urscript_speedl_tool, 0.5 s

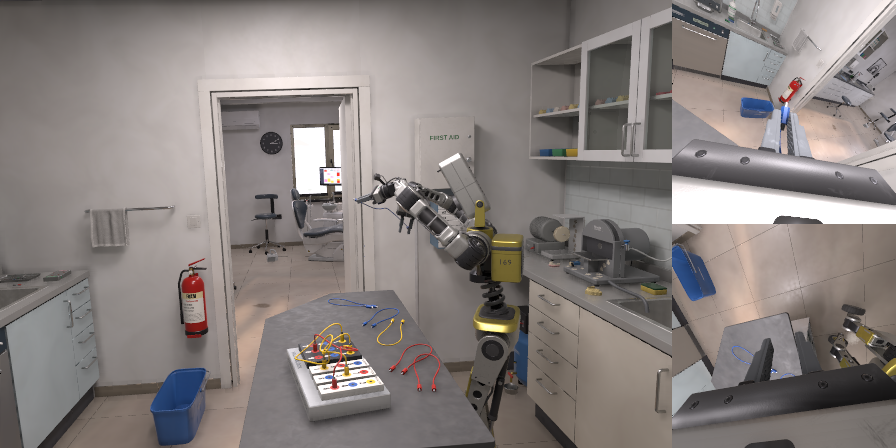R 315 389 2274, -22 97 10, 97 22 3, 32. L 103 224 2189, -85 30 43, 34 -31 89, 11. Base. Camera 679, -1 15 99, 100 4 0

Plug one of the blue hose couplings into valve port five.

speedl(in_tool([0.000, 0.000, 0.000, 0.00, 0.00, 0.00]), a=5) # right
rq_move(182) # right
speedl(in_tool([-0.036, -0.294, -0.040, 0.43, -0.48, 0.70]), a=5) # left
rq_move(255) # left
set_base([0.000, 0.000, 0.000])
